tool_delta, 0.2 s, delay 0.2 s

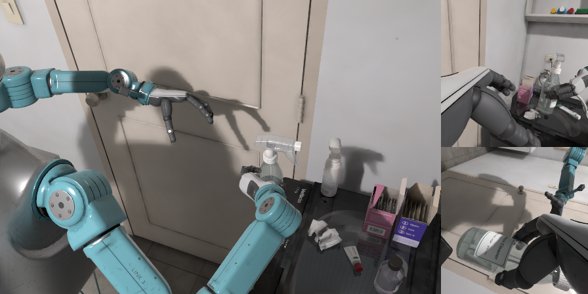R 73 842 709, 46 54 71, -84 -1 55, 55, tips 15 10 124, 21 80 125, 4 80 125. L -118 792 850, 43 58 -69, -90 24 -35, 92, tips 15 7 124, 21 -101 125, 4 -101 125. Camera 1090, -4 71 70, 100 5 0

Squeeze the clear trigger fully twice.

R500437519530500519485t503545487i499471493m500484496 L491498496502482513500t500500500i500499500m500500500
